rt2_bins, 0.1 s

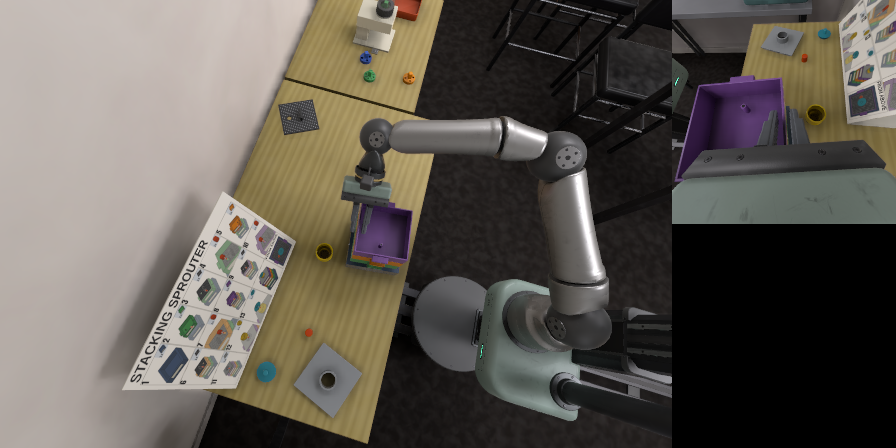R 577 -74 174, -9 73 -68, 99 12 0, 17. Base. Camera 596 154 906, 5 -29 -96, -96 -29 4

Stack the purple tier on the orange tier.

0 128 128 128 128 128 128 209 128 128 128
